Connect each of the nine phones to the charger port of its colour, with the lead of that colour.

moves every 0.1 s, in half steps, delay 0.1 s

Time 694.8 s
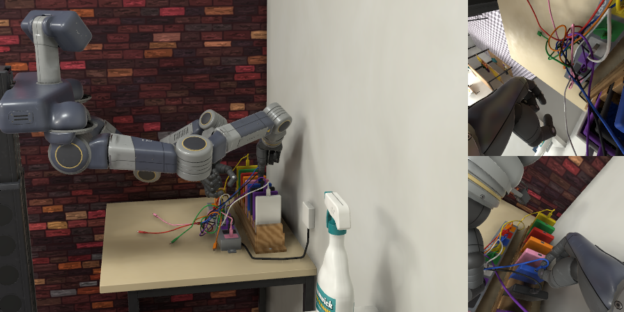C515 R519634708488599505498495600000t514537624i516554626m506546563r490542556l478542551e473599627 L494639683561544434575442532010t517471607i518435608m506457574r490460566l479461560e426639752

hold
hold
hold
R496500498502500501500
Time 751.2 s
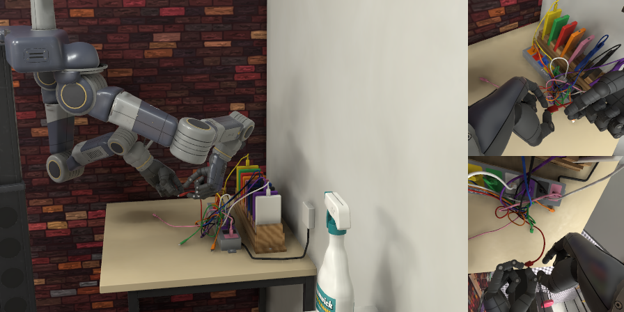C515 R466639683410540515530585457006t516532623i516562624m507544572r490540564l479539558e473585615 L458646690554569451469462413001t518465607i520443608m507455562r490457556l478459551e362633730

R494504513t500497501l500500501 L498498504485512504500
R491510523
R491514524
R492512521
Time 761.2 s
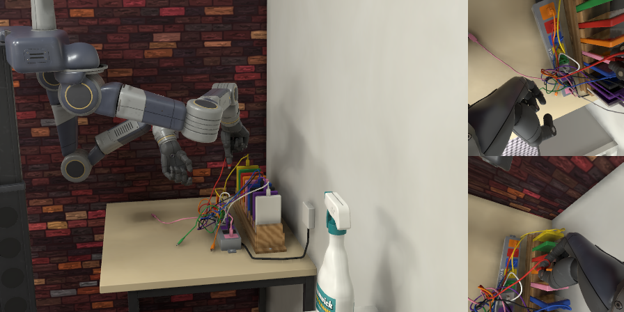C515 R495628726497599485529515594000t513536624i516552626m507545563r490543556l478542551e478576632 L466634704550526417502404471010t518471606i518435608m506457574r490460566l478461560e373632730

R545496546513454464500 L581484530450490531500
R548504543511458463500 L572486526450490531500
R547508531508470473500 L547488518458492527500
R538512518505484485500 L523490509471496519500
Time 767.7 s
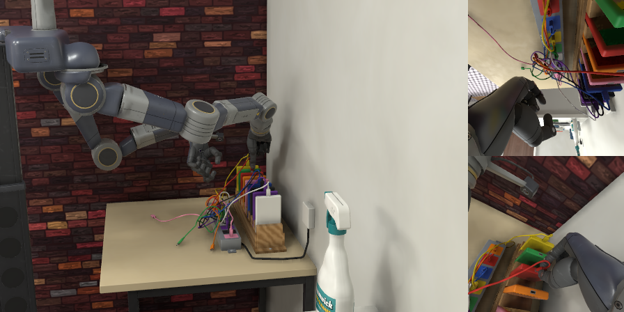C515 R513635738493600498503502600000t513536624i517552626m507545563r490543556l478542551e475580649 L485630710554501416533408519010t518471606i518435608m506457574r490460566l478461560e395625736

R496496498500504500500
hold
hold
hold
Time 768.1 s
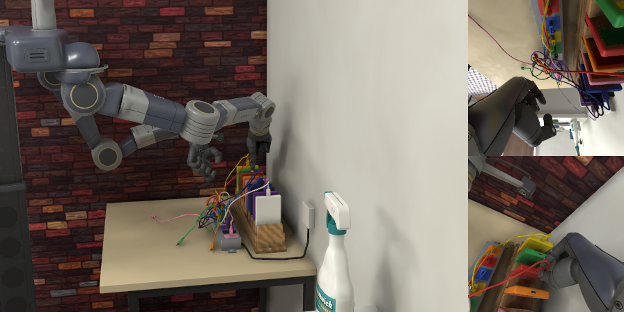C515 R513634738493600499506502600000t513536624i517552626m507545563r490543556l478542551e475581648 L485630710554501416533407519010t518471606i518435608m506457574r490460566l478461560e395625736

hold
hold
R498498499500496500500
R498498499500492500500
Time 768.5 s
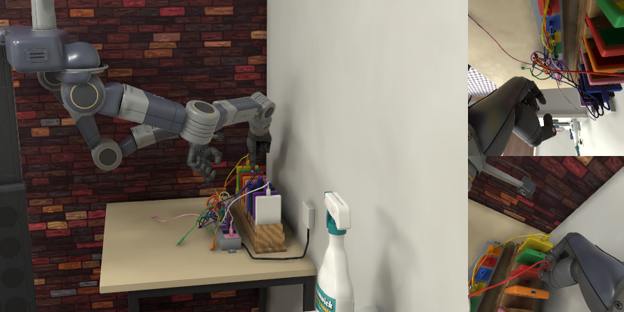C515 R513634738493600498506502600000t513536624i517552626m507545563r490543556l478542551e475581648 L485630710554501416533408519010t518471606i518435608m506457574r490460566l478461560e395625736

R497500501
hold
R498502499501504498500
R497502496501506498500
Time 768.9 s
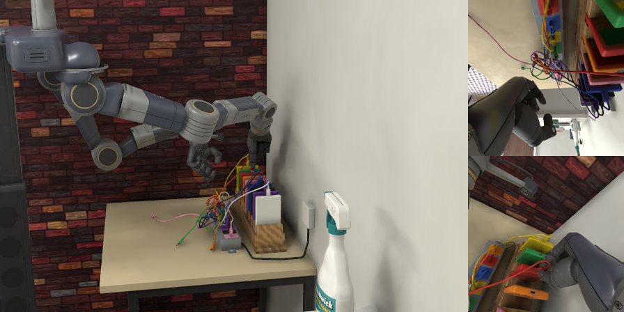C515 R513634739493600498502502600000t513536624i517552626m507545563r490543556l478542551e475580650 L485630710554501416533408519010t518471606i518435608m506457574r490460566l478461560e395625736

R497502496500500500500
R498502499500492500500
R497504501500494500500
R497504501500502500500e501494503
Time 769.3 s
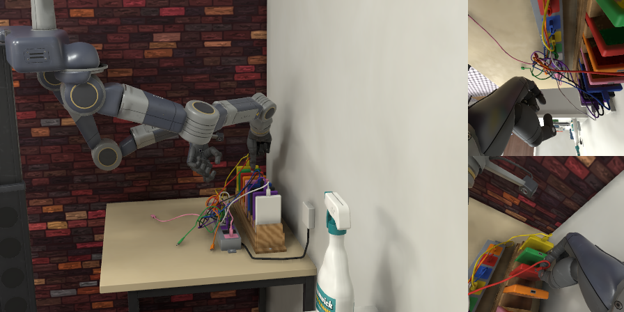C515 R513635738494600499502501600000t513536624i517552626m507545563r490543556l478542551e475581649 L485630710554501416533407519010t518471606i518435608m506457574r490460566l478461560e395625736

R496502498
R497502496
hold
hold
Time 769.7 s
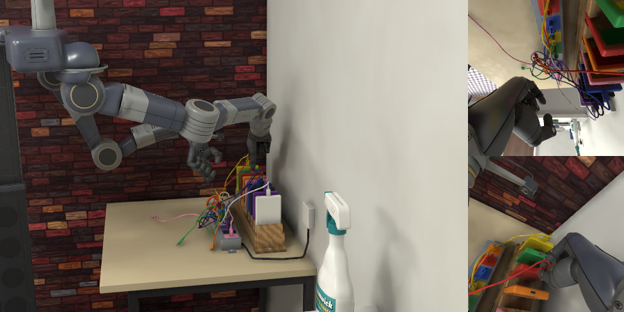C515 R513635738494600499503501600000t513536624i517552626m507545563r490543556l478542551e475580649 L485630710554501416533407519010t518471606i518435608m506457574r490460566l478461560e395625736

R498504499499500502500
R498504499498500504500
R496506498499500497500
R495506497502500492500t504514496i502487495
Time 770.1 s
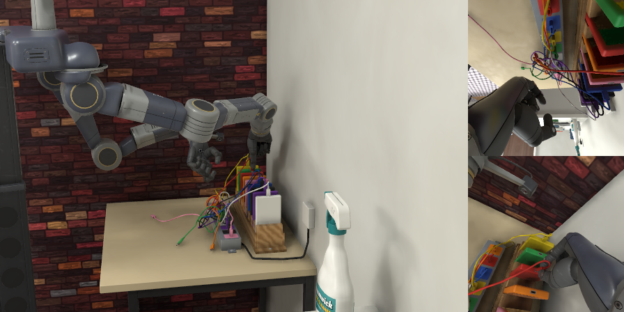C515 R513635738492600498503502600000t513536624i517552626m507545563r490543556l478542551e475580650 L485630710554501416533407519010t518471606i518435608m506457574r490460566l478461560e395625736

R497506496501500498500
R499508497499500506500
R498508499
R496508500499500497500
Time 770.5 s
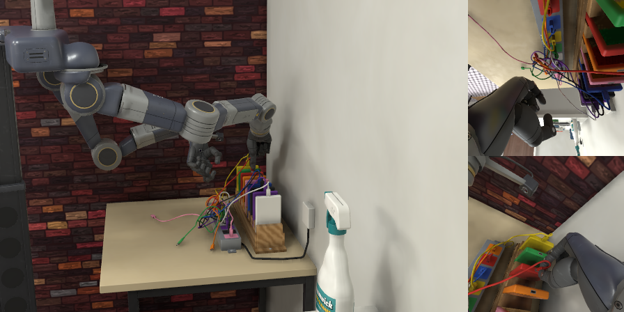C515 R513635738493600499503501600000t513536625i516552626m507545563r490543556l478542551e475580649 L485630710554501416533407519010t518471606i518435608m506457574r490460566l478461560e395625736

hold
R495508496
hold
hold
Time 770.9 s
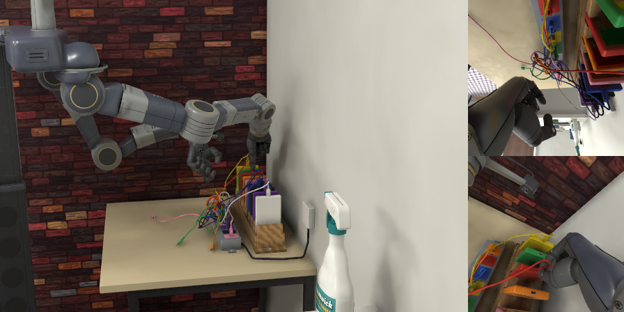C515 R513635739495600499503501600000t513536625i517552626m507545563r490543556l478542551e475580649 L485630710554501416533407519010t518471606i518435608m506457574r490460566l478461560e395625736

R498508499498502504500
R499510497498504504500t504514495i502486495
R497510496499504497500
R495510496502502492500
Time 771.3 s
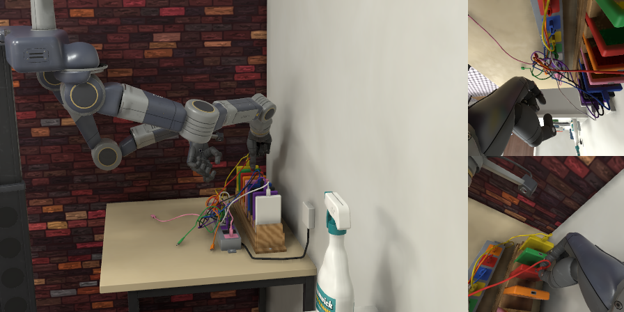C515 R513635739493600499505502600000t513536624i516552626m507545563r490543556l478542551e475580649 L485630710554501416533407519010t518471606i518435608m506457574r490460566l478461560e395625736

R495512497501502498500i503486494
R499512497497502505500
R499512497498502504500
R496512498501500498500
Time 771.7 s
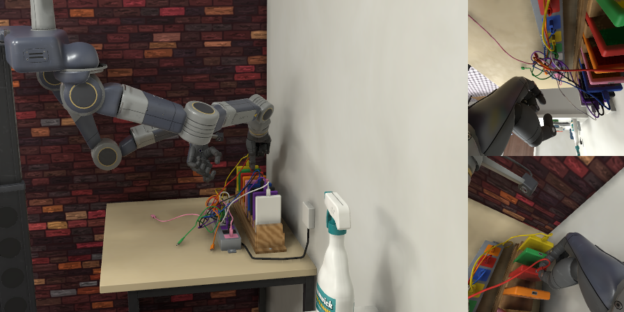C515 R513636739494600499507501600000t513536624i519551626m507545563r490543556l478542551e475581648 L485629710554501416533407519010t518471606i518435608m506457574r490460566l478461560e395625736

R495510496499500497500
hold
hold
hold
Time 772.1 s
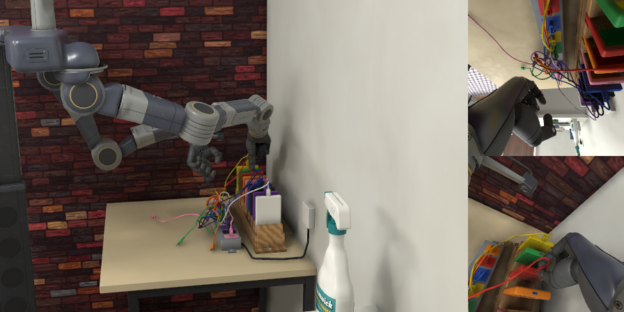C515 R513636739495600499507501600000t513537624i520551626m507545563r490543556l478542551e475581647 L485630710554501416533407519010t518471606i518435608m506457574r490460566l478461560e395625736

R497506496501500498500
R498506495503500495500
R498504495506500492500
R496504494508500488500
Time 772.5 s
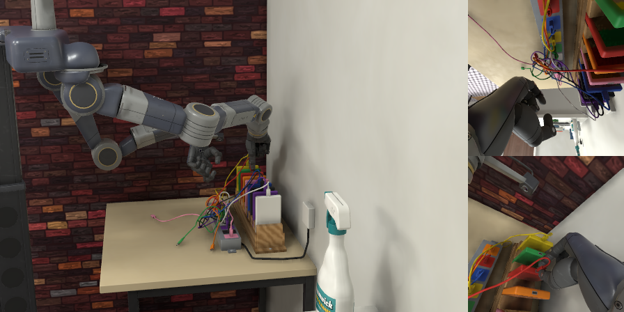C515 R513636738497600501507500600000t513537624i520551626m507545563r490543556l478542551e475582646 L485630710554501416533407519010t518471606i518435608m506457574r490460566l478461560e395625736

R496504494510500485500t503513496i499487495
R496504494510500485500
R497504496506500492500
R499504497
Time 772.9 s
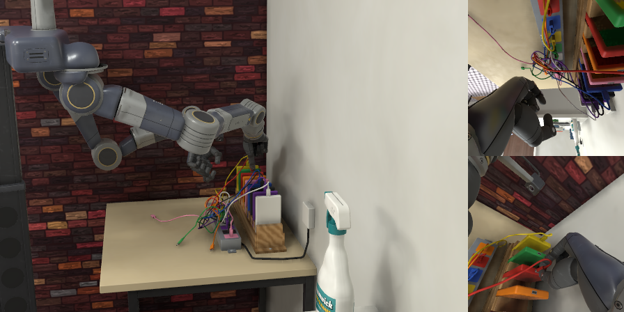C515 R513636738508599508507491599000t512537624i517552626m507545563r490543556l478542551e475585639 L485629710554501416533407519010t518471606i518435608m506457574r490460566l478461560e395625736

hold
hold
hold
hold
